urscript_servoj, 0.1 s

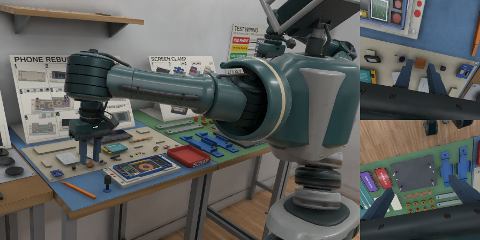R joints 126 68 -91 124 -60 108 -119, 312 -272 271, 0 0 -100, 0 100 0, 110. L joints 105 65 -121 101 -87 72 -147, 443 363 27, 0 1 -100, 1 100 1, 29. Torso joints 367. Base. Camera -346 793 460, 68 -67 -31, -67 -73 11
servoj([2.1913, 1.1918, -1.5923, 2.1673, -1.0509, 1.8875, -2.0833]) # right
rq_move(0) # right
servoj([1.8376, 1.1347, -2.1147, 1.7592, -1.5199, 1.2573, -2.5608]) # left
rq_move(187) # left
set_torso([0.367])
set_base([0.000, 0.000, 0.0000])

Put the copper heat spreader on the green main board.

servoj([1.8258, 1.1349, -2.1177, 1.7591, -1.5268, 1.2449, -2.5505]) # left
